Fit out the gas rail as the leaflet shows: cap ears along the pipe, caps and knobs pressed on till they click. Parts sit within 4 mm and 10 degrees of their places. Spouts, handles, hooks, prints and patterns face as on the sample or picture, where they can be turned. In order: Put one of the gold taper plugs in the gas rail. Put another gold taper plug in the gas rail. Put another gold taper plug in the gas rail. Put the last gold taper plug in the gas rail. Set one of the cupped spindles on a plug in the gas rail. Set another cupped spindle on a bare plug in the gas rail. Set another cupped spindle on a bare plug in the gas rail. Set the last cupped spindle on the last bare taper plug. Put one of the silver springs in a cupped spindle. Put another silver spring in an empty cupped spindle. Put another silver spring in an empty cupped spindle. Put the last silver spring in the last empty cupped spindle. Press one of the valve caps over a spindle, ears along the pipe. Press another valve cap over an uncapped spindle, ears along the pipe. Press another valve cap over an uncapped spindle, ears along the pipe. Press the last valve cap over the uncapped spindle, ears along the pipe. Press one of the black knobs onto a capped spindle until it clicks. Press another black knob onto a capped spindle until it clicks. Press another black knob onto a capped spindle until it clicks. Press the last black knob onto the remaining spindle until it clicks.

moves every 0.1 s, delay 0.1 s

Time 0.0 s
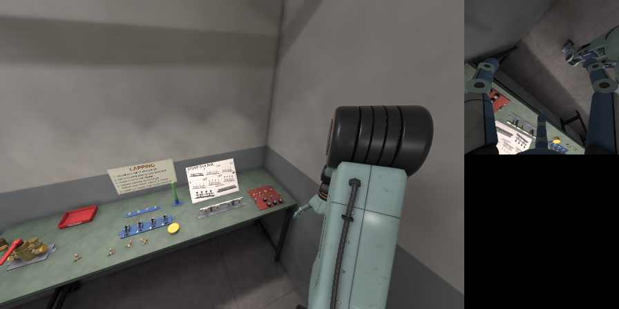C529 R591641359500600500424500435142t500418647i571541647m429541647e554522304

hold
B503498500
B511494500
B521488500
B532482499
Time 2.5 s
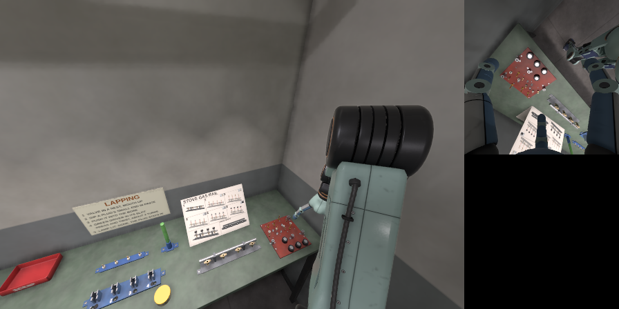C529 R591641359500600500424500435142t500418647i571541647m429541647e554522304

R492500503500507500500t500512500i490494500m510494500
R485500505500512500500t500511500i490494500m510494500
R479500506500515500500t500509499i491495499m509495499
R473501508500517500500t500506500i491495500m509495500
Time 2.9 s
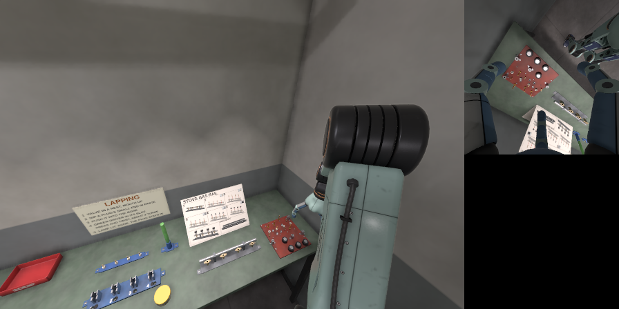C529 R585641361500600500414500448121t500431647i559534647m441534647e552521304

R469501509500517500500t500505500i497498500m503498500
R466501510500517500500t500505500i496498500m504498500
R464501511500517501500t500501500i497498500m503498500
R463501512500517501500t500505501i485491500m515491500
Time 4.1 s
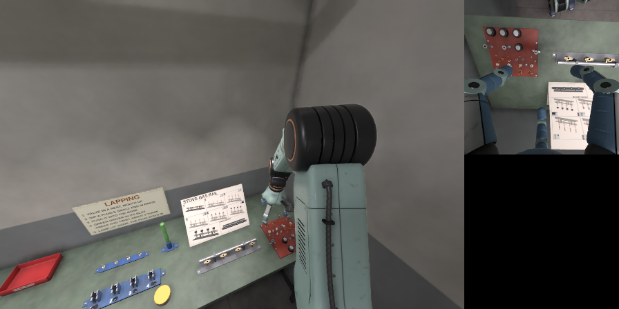C529 R546642372501600500401501513104t500440646i552530647m448530647e538523307

R499500500
hold
hold
R507503503t500508500i496498500m505497500
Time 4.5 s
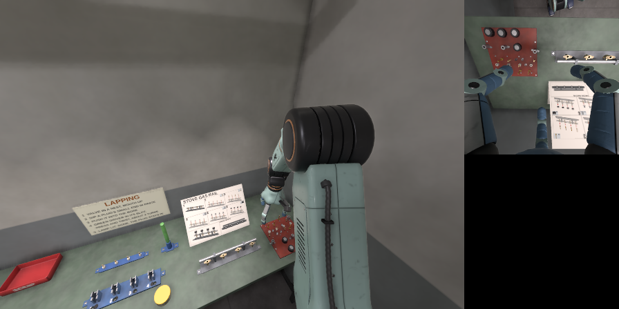C529 R546642372500600500401500513104t500440646i552530647m448530647e538523307

R516506508t500514500i490495500m510494500
R527514513t500512500i490495500m510494500
R534521516500501500500i490494500m509495500
R537527517i496497500m504497500
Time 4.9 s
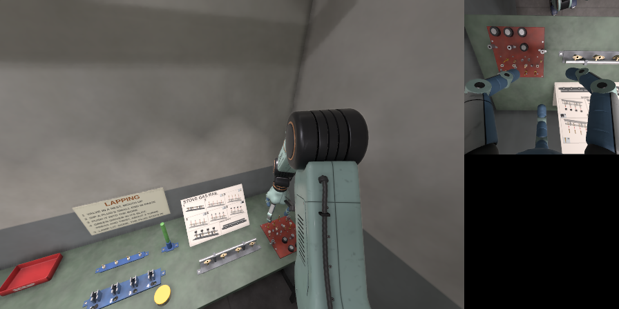C529 R558650378500600499401500514079t500453646i541524647m459524647e543527314

R536529517t500499500i500499500m501499500
R531528514t500505500i494497499m506496499
R524523511t500500501i499500500m501500500
R517518508501501500500t500505500i493496499m506497499
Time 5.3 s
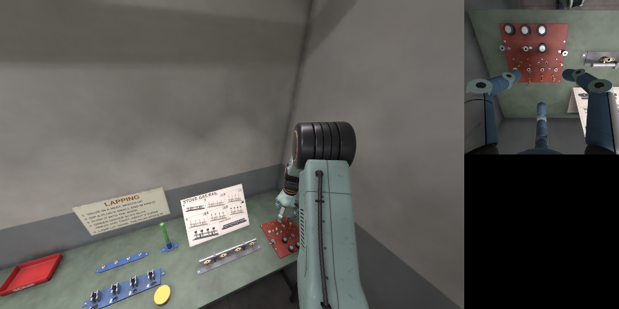C529 R570660384500600499401500514072t500456647i538522647m462522646e550536325

R511512505t500499500i501500500m498501500
R505506502
hold
hold
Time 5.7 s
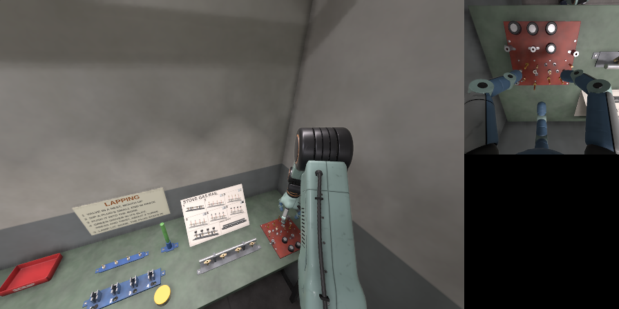C529 R573663385499600500401499515073t500455647i538522646m461522646e552538328

hold
R494496498t500506500i495497500m505497500
R485493494t500512500i490494500m510494500
R470497489t500512500i490494500m510494500
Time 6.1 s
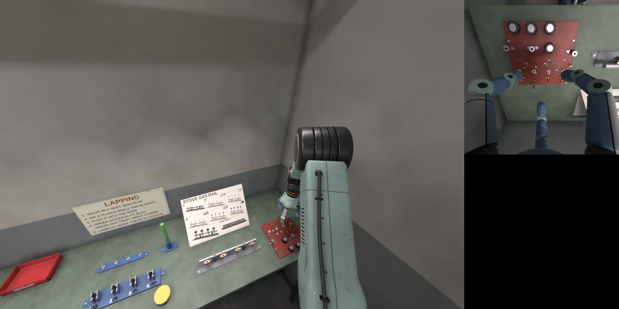C529 R568662383500600500401500515060t500463647i533519647m466519646e551537326

R458507485t500512500i489494500m510494500
R461523485500499500500t500512500i489494500m510494500
R471537489t500512500i489494500m510494500
R483541494t500512500i489494500m510494500
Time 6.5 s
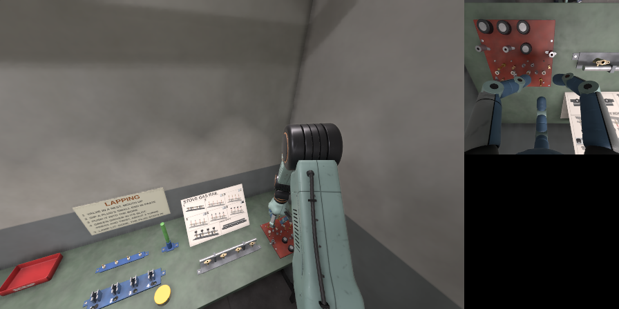C529 R554671378500600500401500514036t500475647i522513647m476513647e544538328

R492537497t500505500i490495500m510494500
R498527499500500500500t500505500i495497500m505498500
R500517500t500504500i496498500m505498500
R500508500t500504499i497498499m503498499
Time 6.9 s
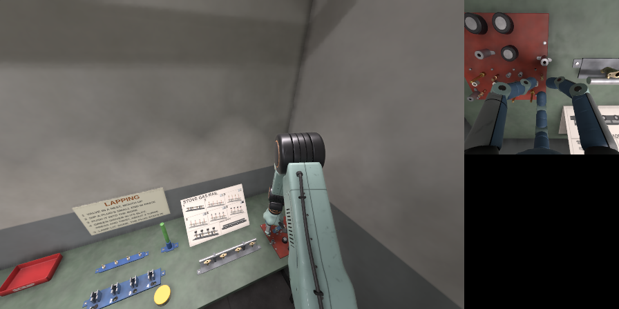C529 R552683377500600500401500514018t500483647i514508647m485509647e543545335

Rt500507497i491495496m509495496
Rt500501500i500499500m501499500
Rt500499501i502501501
R500501500i504502502
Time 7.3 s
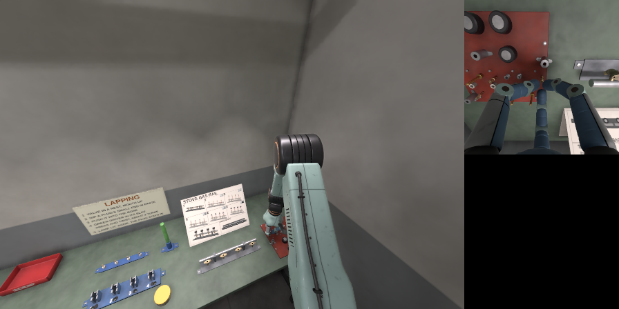C529 R552684377500600500401500514010t500487646i511506646m488507646e543545335

R499506500
R499512501
R499513501
R500511500
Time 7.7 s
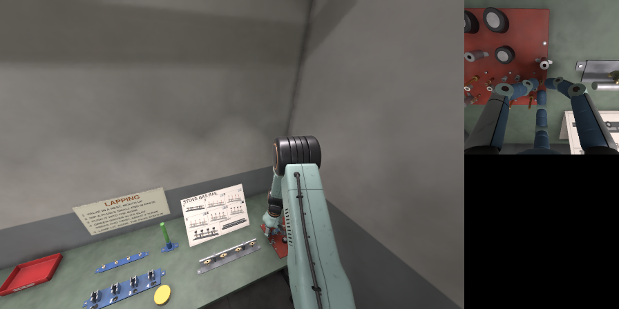C529 R552688377500600500401500514013t500485647i513507647m487507646e543548337

R500506500
hold
hold
Rt500505500i495498500m504498500
R501500499
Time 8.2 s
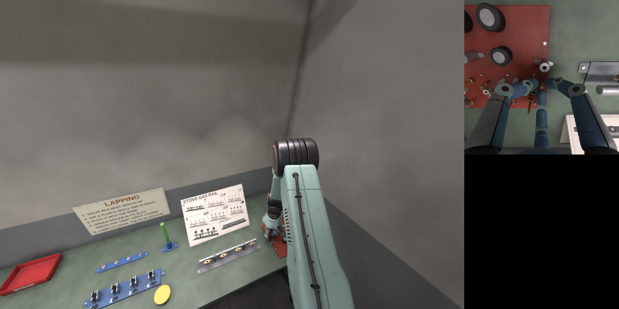C529 R552689377500600500401500514010t500488647i511506647m488507647e543549338

Rt500505500i495497500m504498500
R500500499t500505500i495497500m504497500
Rt500505500i495497500m504497500
Rt500502499i498498498m502499499
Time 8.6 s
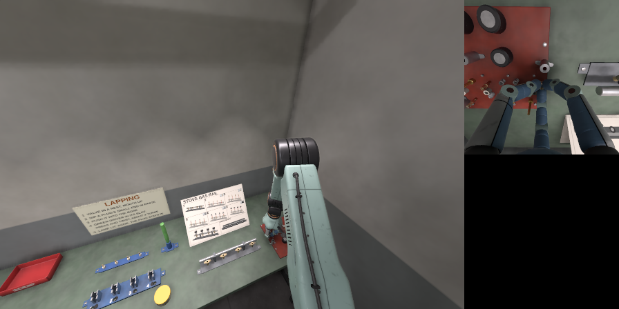C529 R552689377500600500401500514002t500491648i507505648m491505648e543549338

Rt500504497i494496495m506497496
R500501500t500507495i490494493m510494493
Rt500509495i488493493m511494493
Ri489494493
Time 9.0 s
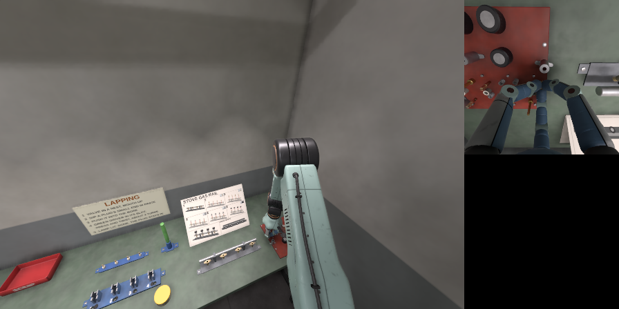C529 R552689377500600500401500514001t500492646i506504646m492505646e543549338

R500498500
R500491500i490494494
R498481499m510493493
R491468496
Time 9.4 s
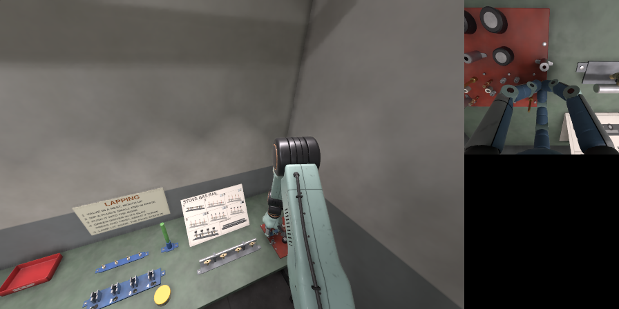C529 R552685377500600500401500514000t500492646i506503646m492505646e543546336

R482459492
R470463486
R460473482i491496495m510492494
R454482480
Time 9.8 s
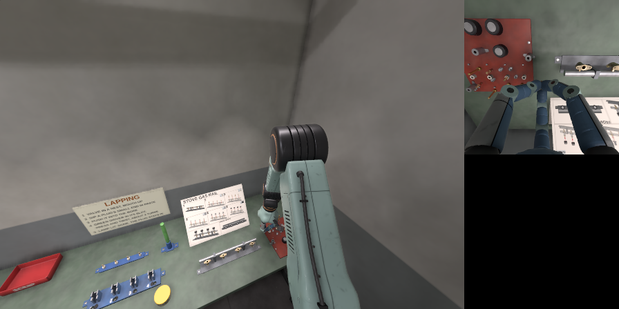C529 R540670371500600501401500514000t500492646i506503646m492505646e536534324

R451487478
R451492478
R451494478
R450496478
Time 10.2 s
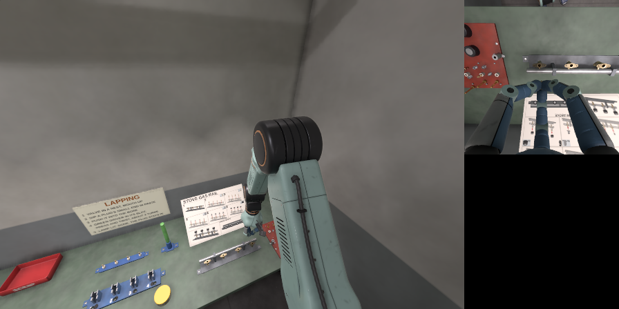C529 R518666361501600501401501514000t500492646i506503646m492505646e525529315

R450498477
R451499477i491496495m510491493
R450499478
R450500478
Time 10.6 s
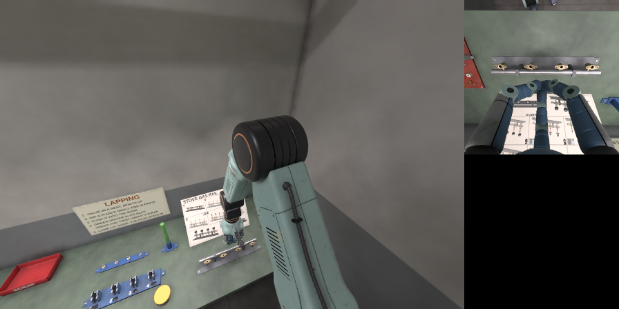C529 R494665350501600501401501514000t500492646i506504646m492505646e516528309

R453501479
R458503481
R466503484
R477504490
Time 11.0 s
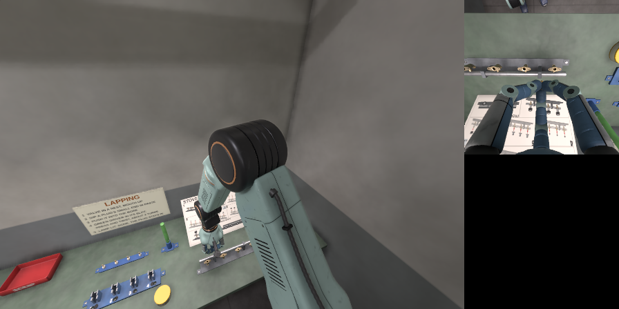C529 R479666342501600500401501514001t500492646i505505646m491503646e508530306

R487505495
R495504498t500506497i496495497m508497496
R499501499m509499496
Ri496494497m510500496
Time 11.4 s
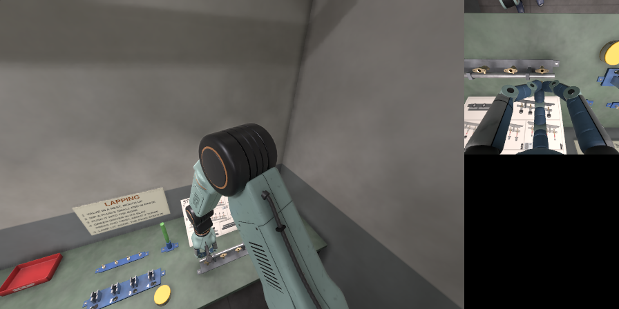C529 R475667341500600500401500514001t500492646i506505647m491502646e505531306

Rt499506497
hold
R500502498
R501503496500501500500
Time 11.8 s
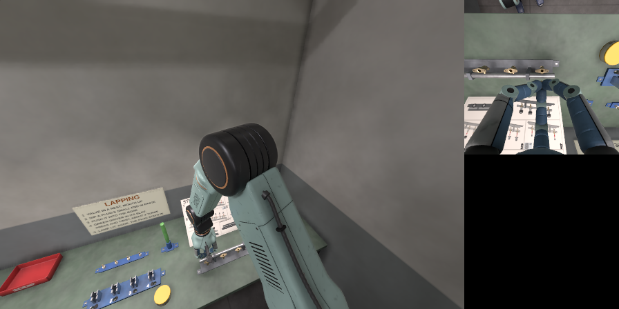C529 R475668340500600500401500514001t500492646i508503647m492505646e505531306

R502504496t499506497i492496496m507496496
R501504498
R500505500
R500505500t499506497i491496495m508496496
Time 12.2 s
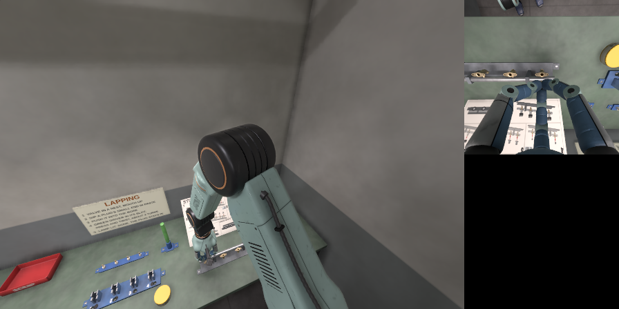C529 R475669339500600500401500515001t500492646i508504647m492504646e505532307

R500505500
R500505500m508496495
R500505500i490496495m509495495
R500505500
